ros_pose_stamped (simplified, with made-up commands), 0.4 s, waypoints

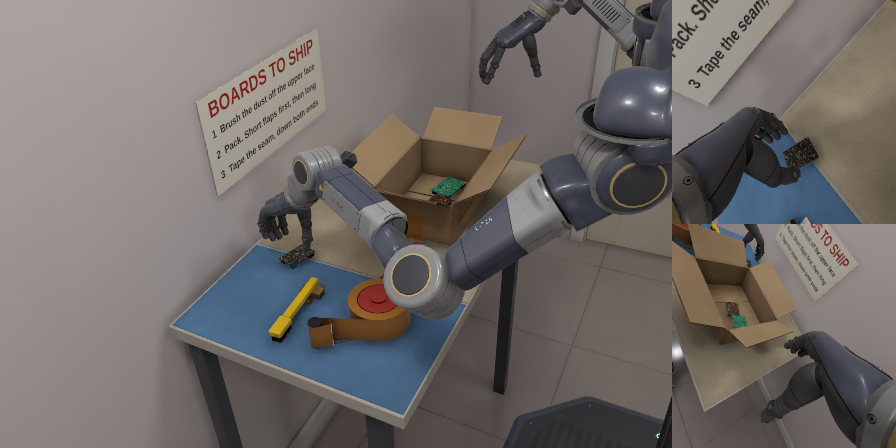R 402 -395 216, 0 0 -100, 82 57 0, 96, tips 15 -12 123, 21 106 124, 4 106 125, -13 107 122, -28 104 102. L 662 155 56, 1 0 -100, -97 26 -1, 55, tips 15 -12 125, 21 -82 126, 4 -82 126, -12 -82 122, -27 -84 109. Base. Camera 14 971 788, 46 -69 -57, -86 -50 -9
right_pose: {position: {x: 0.4020, y: -0.3953, z: 0.2161}, orientation: {x: 0.462, y: 0.887, z: -0.001, w: 0.001}}
right_gripper: {position: 0.0960}
right_thumb: {thumb_x: 0.0149, thumb_y: -0.0120, thumb_z: 0.1231}
right_index: {index_x: 0.0211, index_y: 0.1056, index_z: 0.1242}
right_middle: {middle_x: 0.0039, middle_y: 0.1063, middle_z: 0.1253}
right_ring: {ring_x: -0.0125, ring_y: 0.1067, ring_z: 0.1216}
right_little: {little_x: -0.0281, little_y: 0.1044, little_z: 0.1022}
left_pose: {position: {x: 0.6623, y: 0.1553, z: 0.0557}, orientation: {x: -0.608, y: 0.794, z: -0.003, w: 0.005}}
left_gripper: {position: 0.0551}
left_thumb: {thumb_x: 0.0149, thumb_y: -0.0118, thumb_z: 0.1247}
left_index: {index_x: 0.0210, index_y: -0.0821, index_z: 0.1257}
left_middle: {middle_x: 0.0038, middle_y: -0.0818, middle_z: 0.1257}
left_ring: {ring_x: -0.0123, ring_y: -0.0821, ring_z: 0.1216}
left_little: {little_x: -0.0271, little_y: -0.0837, little_z: 0.1093}
base: {forward: 0.0000, left: 0.0000, turn_left: 0.000}

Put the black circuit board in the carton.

right_pose: {position: {x: 0.4018, y: -0.3953, z: 0.2162}, orientation: {x: 0.462, y: 0.887, z: -0.001, w: 0.001}}
left_pose: {position: {x: 0.6620, y: 0.1536, z: 0.0113}, orientation: {x: -0.607, y: 0.795, z: -0.004, w: 0.005}}
left_gripper: {position: 0.0535}
left_thumb: {thumb_x: 0.0152, thumb_y: -0.0125, thumb_z: 0.1246}
left_index: {index_x: 0.0210, index_y: -0.0810, index_z: 0.1260}
left_middle: {middle_x: 0.0038, middle_y: -0.0813, middle_z: 0.1247}
left_ring: {ring_x: -0.0122, ring_y: -0.0824, ring_z: 0.1216}
left_little: {little_x: -0.0272, little_y: -0.0836, little_z: 0.1093}
base: {forward: 0.0002, left: 0.0000, turn_left: 0.000}
